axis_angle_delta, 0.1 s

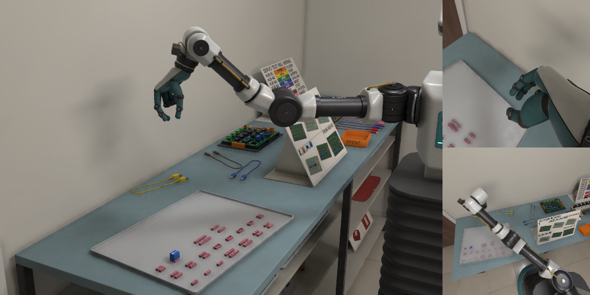R 403 -726 325, 15 25 -96, 17 -96 -23, 21, tips 15 28 124, 24 65 126, 6 64 125, -10 41 66, -21 39 59. Base. Camera 1643 111 722, -83 -45 -31, -48 88 0

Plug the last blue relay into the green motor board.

position: -0.1 -0.1 -0.1; rotation: 0.66 -0.73 -0.18 0.1; gripper: 2.1; thumb: 0.0 0.0 0.0; index: 0.0 0.0 0.0; middle: 0.0 0.0 0.0; little: 0.0 0.0 0.0
base: 3.2 0.9 0.8
